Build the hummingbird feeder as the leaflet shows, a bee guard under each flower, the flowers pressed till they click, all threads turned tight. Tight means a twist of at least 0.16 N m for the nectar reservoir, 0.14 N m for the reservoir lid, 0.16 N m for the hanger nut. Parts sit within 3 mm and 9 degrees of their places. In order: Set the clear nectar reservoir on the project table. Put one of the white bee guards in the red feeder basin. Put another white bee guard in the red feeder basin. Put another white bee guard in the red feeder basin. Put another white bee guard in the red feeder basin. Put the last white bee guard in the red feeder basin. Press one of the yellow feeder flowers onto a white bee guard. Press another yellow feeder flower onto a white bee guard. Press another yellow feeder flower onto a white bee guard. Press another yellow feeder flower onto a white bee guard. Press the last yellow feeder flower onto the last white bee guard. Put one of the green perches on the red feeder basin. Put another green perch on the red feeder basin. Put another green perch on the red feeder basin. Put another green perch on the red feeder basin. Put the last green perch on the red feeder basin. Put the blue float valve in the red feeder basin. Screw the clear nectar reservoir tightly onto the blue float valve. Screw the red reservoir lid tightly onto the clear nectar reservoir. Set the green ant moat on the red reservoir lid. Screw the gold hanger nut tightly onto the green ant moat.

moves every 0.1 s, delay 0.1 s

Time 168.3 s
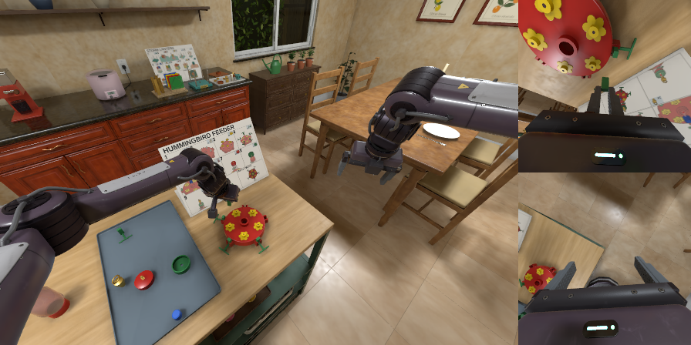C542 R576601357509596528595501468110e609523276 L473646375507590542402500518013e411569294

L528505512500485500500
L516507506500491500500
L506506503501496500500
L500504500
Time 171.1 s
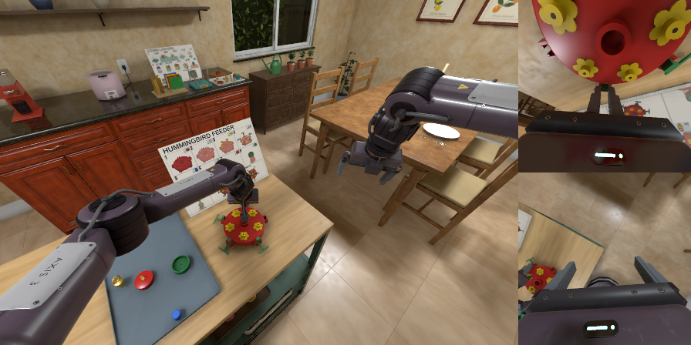C542 R576602357509596528595501468110e609523276 L484660381499590543400500496013e434576299

hold
L499499499500500500510
L499499499500500500509
hold
hold
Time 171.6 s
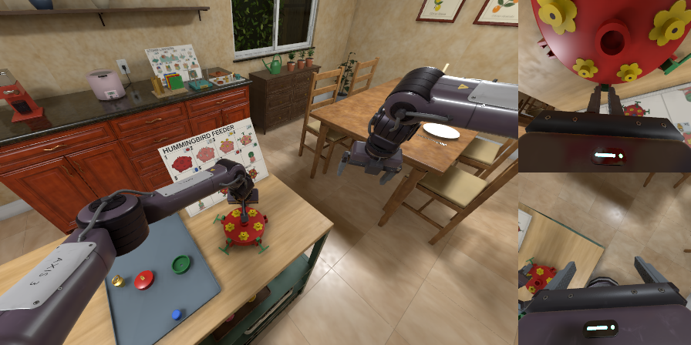C542 R576602357509596528595501468110e609523276 L484660381499590543400500496013e434576299

hold
hold
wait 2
L499491498
L498482498
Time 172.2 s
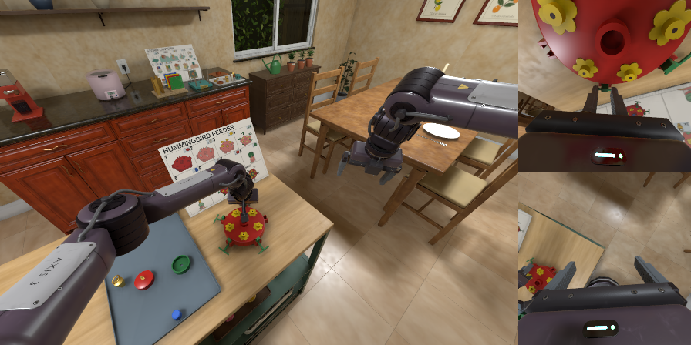C542 R576602357509596528595501468110e609523276 L484660381499590543400500496022e434576299

L492472497500502500500
L484468494500504500500
L469475491500506500500e467486496
L455488488500508500500e456490489
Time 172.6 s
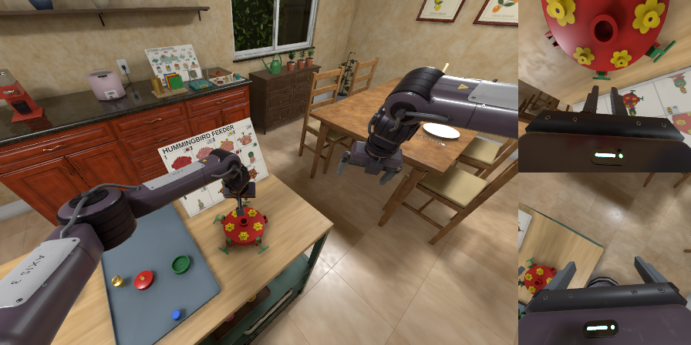C542 R576602357509596528595501468110e609523276 L481649380500590543400500499022e427572299

L443495486500511500500e447495480
L437499484500513500500e445496473
L435500483500513500500e449494469
L436499483500513500500e456492468
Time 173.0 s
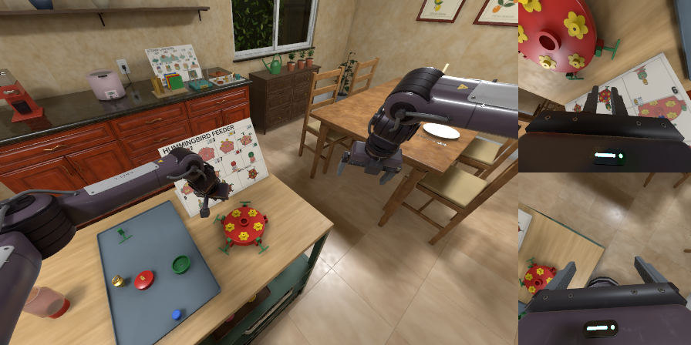C542 R576602357509596528595501468110e609523276 L458646374506590543401500515022e403568290

L436499483500513500500
L436500483500513500500
L435499483500513500500
L435499484500513500500
